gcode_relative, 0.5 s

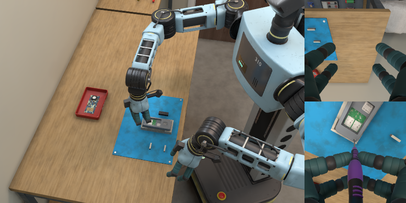R 521 -46 79, 1 2 -100, -4 100 2, 3, tips 18 -10 107, 19 9 107, -19 5 109, -19 -5 109. L 478 233 178, 31 -17 -94, 49 87 0, 58, tips 19 37 131, 19 -36 131, -19 -37 131, -19 36 131. Base. Camera 707 680 1135, -19 -59 -79, -95 31 0

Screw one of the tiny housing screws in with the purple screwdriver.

T1 G91 G1 X0.1 Y-1.4 Z0.0 A0.1 B0.0 C-3.0 S0.0
T2 G91 G1 X0.0 Y0.0 Z0.0 A0.0 B0.0 C0.0 S58.0
